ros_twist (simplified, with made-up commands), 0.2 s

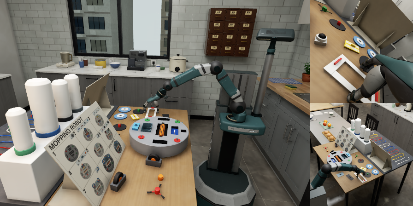R 164 -632 882, 0 -2 -100, 14 -99 2, 81, tips 16 -1 125, 24 96 126, 7 95 126. Base. Camera 1494 -304 1495, -91 -21 -37, -23 97 2

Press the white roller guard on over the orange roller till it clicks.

twist: {linear: {x: 0.000, y: -0.001, z: -0.042}, angular: {x: 0.00, y: 0.00, z: 0.00}}
gripper: {position: 0.077}
thumb: {thumb_x: 0.000, thumb_y: 0.002, thumb_z: -0.004}
index: {index_x: 0.000, index_y: 0.000, index_z: -0.004}
middle: {middle_x: 0.000, middle_y: -0.005, middle_z: 0.000}
cmd_vel: {linear: {x: 0.000, y: 0.000}, angular: {z: 0.00}}
